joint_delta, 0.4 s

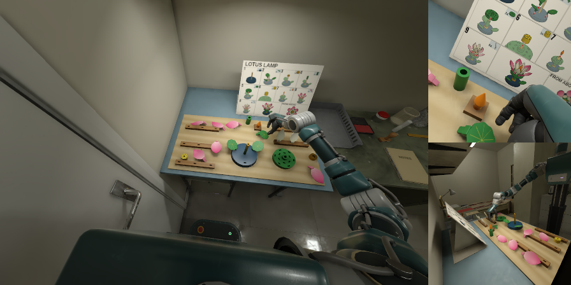R joints 33 44 -39 86 45 -52 31, 619 -233 76, 0 21 -98, 100 -3 0, 18, tips 15 23 125, 15 69 126, 6 44 74, -10 40 66, -21 39 60. Torso joints 797. Base. Head 7 58. Camera 122 3 684, 53 6 -85, 11 -99 0

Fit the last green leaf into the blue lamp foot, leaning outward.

R491456485479450514524499t500500500i500500500m500500500l500500500 B500500500
